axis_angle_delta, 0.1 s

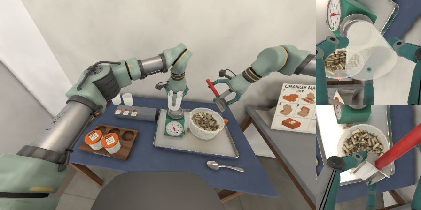R 537 -303 1048, 27 38 -88, 73 -68 -7, 88, tips 0 -11 147, 67 40 145, -53 42 145. L 578 -98 1026, 27 -7 -96, 67 73 14, 72, tips 0 43 146, 38 -22 147, -38 -21 146. Base. Head 0 40. Camera 109 -5 1368, 76 0 -65, 0 -100 0

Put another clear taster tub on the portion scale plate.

right position: 0.1 0.1 0.0; rotation: -0.99 0.07 0.08 0.2; gripper: 7.4; thumb: 0.0 2.2 -1.4; index: -0.1 -1.0 0.2; middle: 0.5 -2.1 0.2
left position: 0.2 0.2 -0.1; rotation: -0.88 0.46 0.13 0.2; gripper: 5.7; thumb: 0.0 -0.6 -0.1; index: -0.7 0.4 -0.1; middle: 0.6 0.4 -0.1
base: -0.5 -4.0 2.9
head: 0.1 0.0
